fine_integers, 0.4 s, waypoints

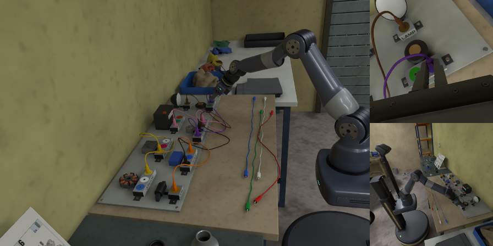R 654 -340 54, 63 -15 -76, -23 -97 -1, 12. Base. Camera 372 1089 684, 26 -85 -46, -96 -24 -11
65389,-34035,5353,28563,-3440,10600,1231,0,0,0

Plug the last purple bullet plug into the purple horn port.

65238,-33949,3757,28664,-3455,10419,26,-4,19,2
